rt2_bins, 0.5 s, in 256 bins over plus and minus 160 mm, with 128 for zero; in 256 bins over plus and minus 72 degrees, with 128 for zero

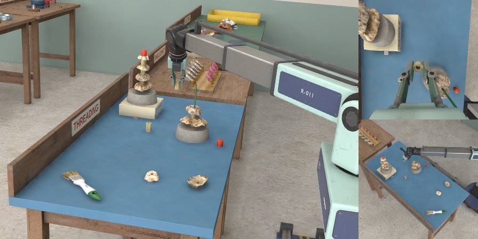R 667 -769 192, 3 -43 -90, -100 -8 0, 20. Base. Camera 300 1162 730, 17 -93 -33, -98 -20 7

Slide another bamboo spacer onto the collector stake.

0 73 184 164 128 128 130 224 128 128 128
